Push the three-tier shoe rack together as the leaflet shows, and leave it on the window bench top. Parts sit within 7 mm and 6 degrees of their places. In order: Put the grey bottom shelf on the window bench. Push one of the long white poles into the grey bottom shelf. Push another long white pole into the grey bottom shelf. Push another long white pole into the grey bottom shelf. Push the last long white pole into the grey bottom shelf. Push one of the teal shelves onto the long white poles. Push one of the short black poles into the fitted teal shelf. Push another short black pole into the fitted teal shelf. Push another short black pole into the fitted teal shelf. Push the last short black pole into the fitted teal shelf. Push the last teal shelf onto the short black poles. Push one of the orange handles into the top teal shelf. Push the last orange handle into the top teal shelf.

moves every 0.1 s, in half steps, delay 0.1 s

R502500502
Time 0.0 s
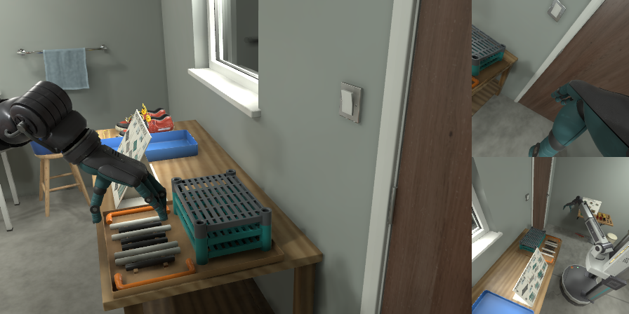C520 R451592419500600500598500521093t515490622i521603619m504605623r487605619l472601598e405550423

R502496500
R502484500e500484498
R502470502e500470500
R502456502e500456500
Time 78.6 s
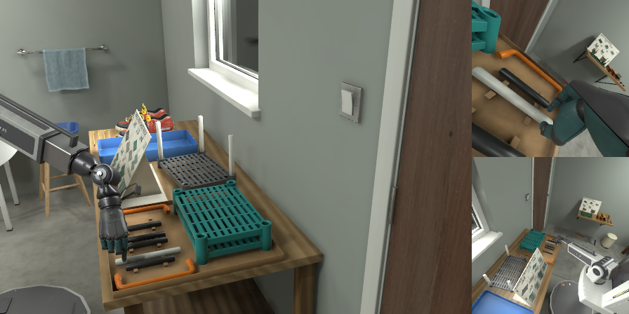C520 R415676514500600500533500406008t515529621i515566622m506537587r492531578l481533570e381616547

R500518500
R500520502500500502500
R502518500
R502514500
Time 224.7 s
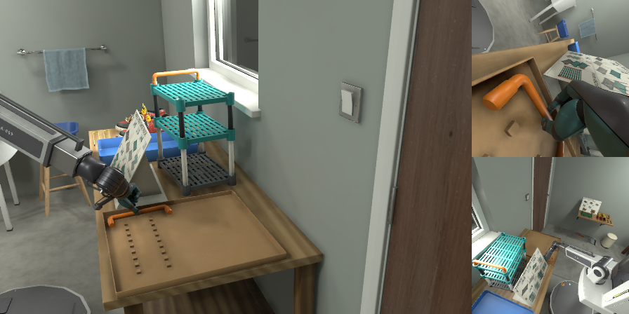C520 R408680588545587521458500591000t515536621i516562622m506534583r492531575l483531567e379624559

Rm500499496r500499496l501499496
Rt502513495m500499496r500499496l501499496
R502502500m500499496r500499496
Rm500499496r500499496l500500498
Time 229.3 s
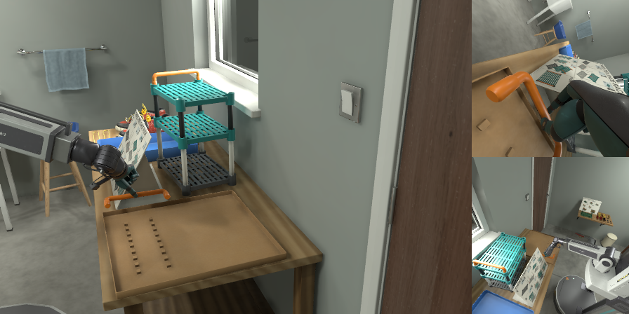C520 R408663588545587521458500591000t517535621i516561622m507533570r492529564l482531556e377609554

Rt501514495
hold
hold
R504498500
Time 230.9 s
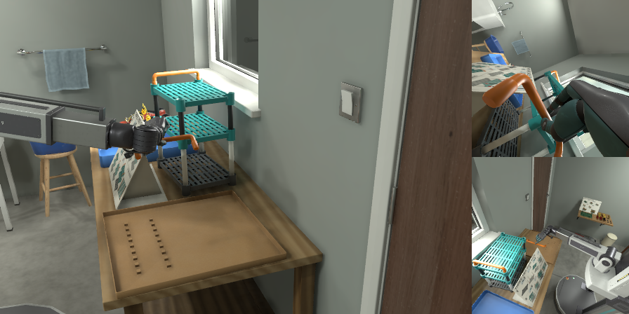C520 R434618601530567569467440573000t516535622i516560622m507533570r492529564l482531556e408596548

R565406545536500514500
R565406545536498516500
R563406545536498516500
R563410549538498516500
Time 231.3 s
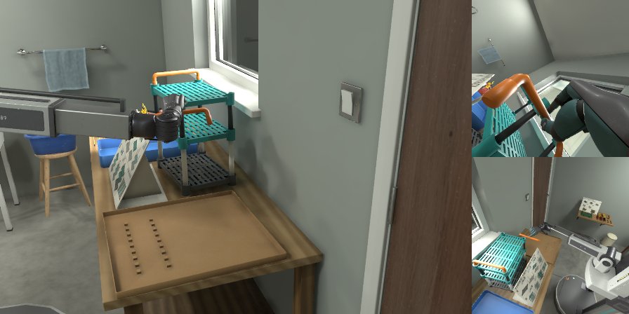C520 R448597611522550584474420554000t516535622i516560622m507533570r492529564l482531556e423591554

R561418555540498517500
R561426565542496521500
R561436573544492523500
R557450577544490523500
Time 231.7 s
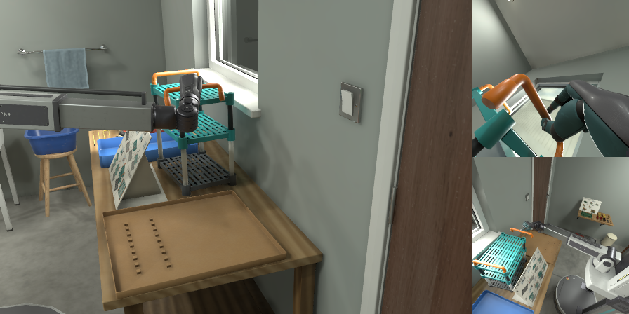C520 R460579623514527595485405529000t516535622i516560622m507533570r492529564l482531556e436588566

R545474565538492520500
R533496548528494516500
R518512526516498510500
R508518510
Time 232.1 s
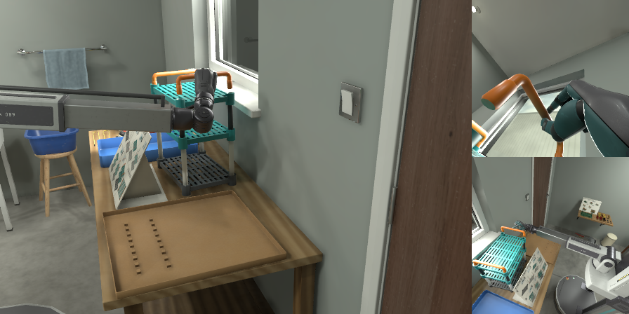C520 R470572638505501600499400501000t516535622i516560622m507533570r492529564l482531556e447594582

hold
R500504500
hold
R500500498
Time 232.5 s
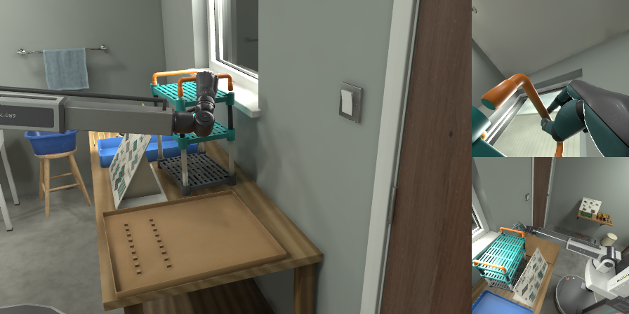C520 R470574639506500600500400500000t516535622i516560622m507533570r492529564l482531556e447598584

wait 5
R500498498
hold
hold
hold
R500506498506500502500
R498510498510500504500
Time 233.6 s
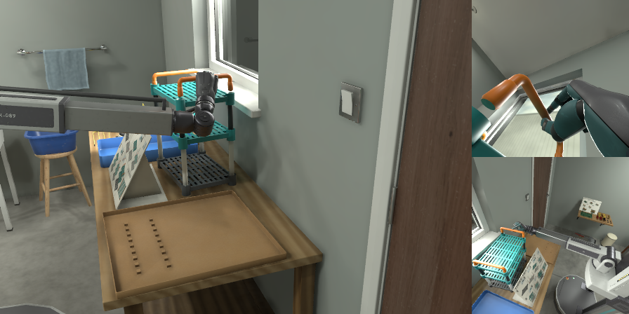C520 R470573639506500600500400500000t516535622i516560622m507533570r492529564l482531556e447598584

R498510500508500502500
R500510500
R500516498
R500520498
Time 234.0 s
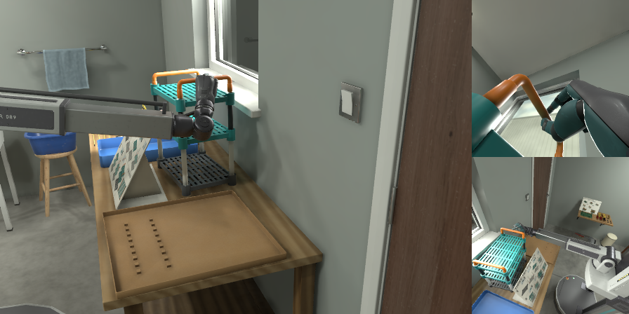C520 R470575639506495600501400495000t516535622i516560622m507533570r492529564l482531556e446602586

R502520498
R502516500t501515494
R500512500
R500508498
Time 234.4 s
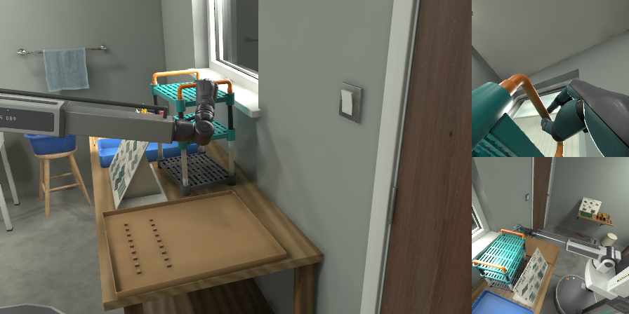C520 R470579639506495600501400495000t516535622i516560622m507533570r492529564l482531556e446605586

hold
hold
hold
R500502500t501508498i501494499r500500499
Rt499500500i500501500r500500499
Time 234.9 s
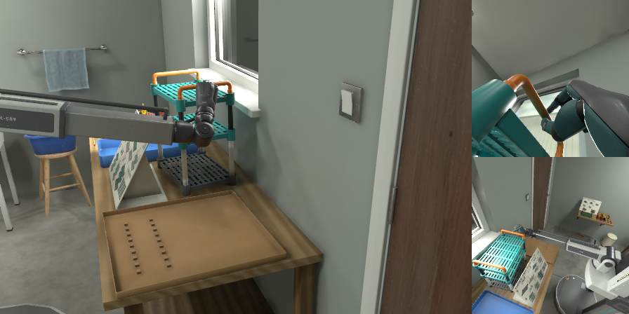C520 R470581639506495600501400495000t515535622i516560622m507533570r492529564l482531556e446606586

R502502498t500499500r499500500
Rr499500500
R500500498t500499500i500501500r500500499
Rt500499500r500500499
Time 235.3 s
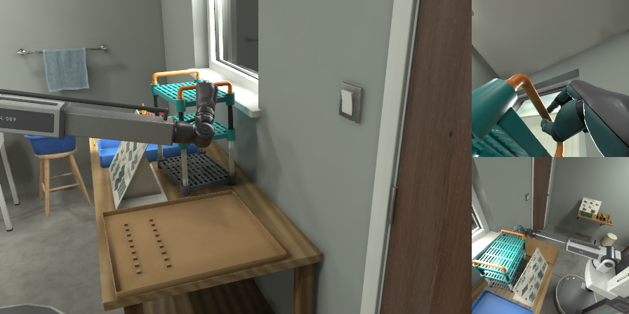C520 R470581639506495600501400495000t515534622i516562622m507533570r491529564l482531557e447607586

Rt500495500i499505501m500500501r500500501l500500501
Rt500492500i499509501m500502505r500500505l500501504
R502498498i499507501m500501510r500501510l500500505
Rm500502512l500500507
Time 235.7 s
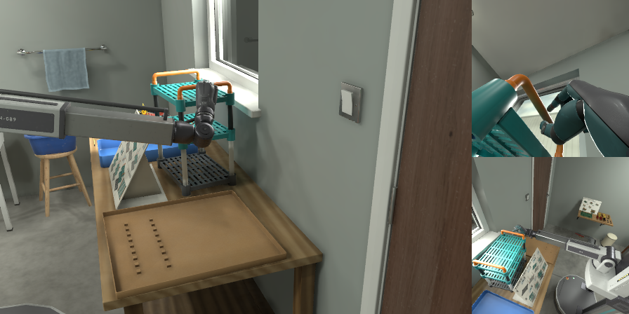C520 R470581639506495600501400495008t515528622i515569623m507534573r492529567l482531559e446607586

Rm500501507r500502508l500501510
Rm500502505l500501509
R500500496i500499500m500501503r499501504
R500500490m500501503
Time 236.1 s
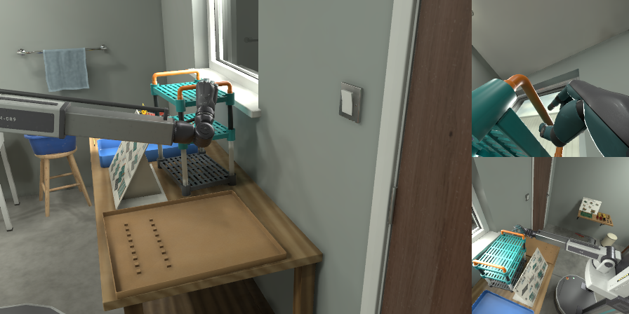C520 R470581639506495600501400495012t515525622i515571623m507535582r492531577l482532569e446606586

R500498478m500501504
R498496466
R497486456t500498500i500502500
R499474450t500494500i500506500
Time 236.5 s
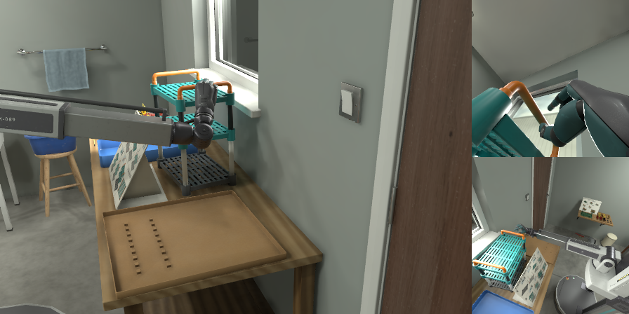C520 R469581634506495600501400495013t515525622i515570623m507536587r491531578l482532570e446606582

R497462452t500491500i500509500
R497454460t500491500i500508500
R498460468
R500472478t500497500
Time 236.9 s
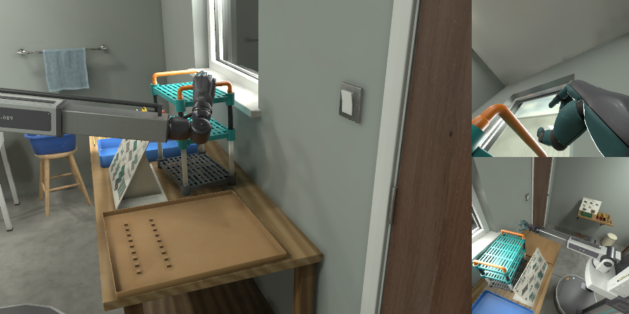C520 R469572624506495600501400495026t515517622i515578623m507536587r491531578l482532570e445600574

R502484488
R502492494
hold
hold
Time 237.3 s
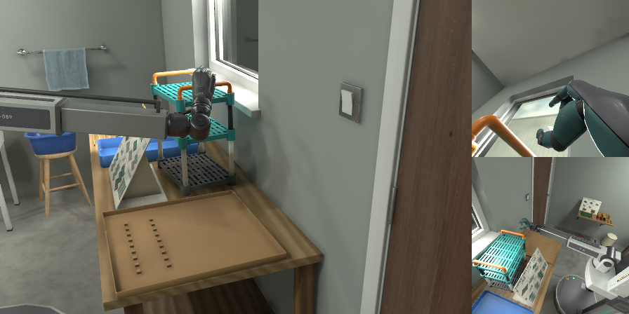C520 R469569622506495600501400495028t515515622i515580623m507536587r491531578l482532570e445596571

hold
hold
hold
hold
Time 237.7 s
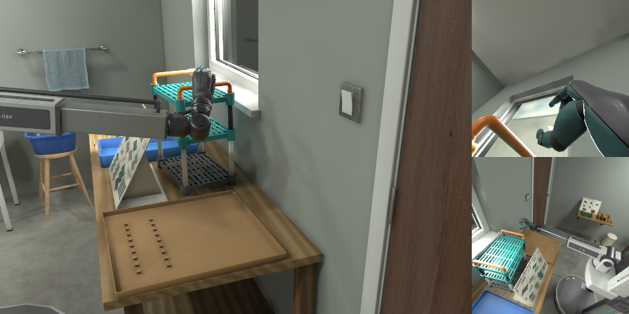C520 R469569622506495600501400495028t515515622i515580623m507536587r491531578l482532570e445596571

hold
hold
hold
hold
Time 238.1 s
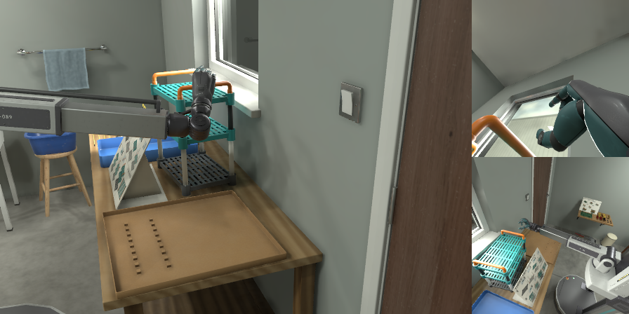C520 R469569622506495600501400495028t515515622i515580623m507536587r491531578l482532570e445596571

done
